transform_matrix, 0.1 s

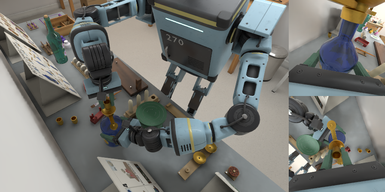R 558 -58 244, -1 0 -100, 87 -50 -1, 26. L 562 -60 91, 13 -93 -34, -99 -14 1, 89. Base. Camera 831 309 776, -54 -40 -74, -61 79 2
right matrix: 0.495 0.869 -0.014 0.558 0.869 -0.495 0.004 -0.058 -0.003 -0.014 -1.000 0.244; gripper: 0.026
left matrix: 0.056 -0.990 0.131 0.562 -0.339 -0.143 -0.930 -0.060 0.939 0.007 -0.344 0.091; gripper: 0.089
base: 0.000 0.000 0.000

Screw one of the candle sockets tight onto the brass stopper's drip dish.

right matrix: 0.495 0.869 -0.013 0.559 0.869 -0.495 0.005 -0.057 -0.002 -0.014 -1.000 0.241; gripper: 0.000
left gripper: 0.079
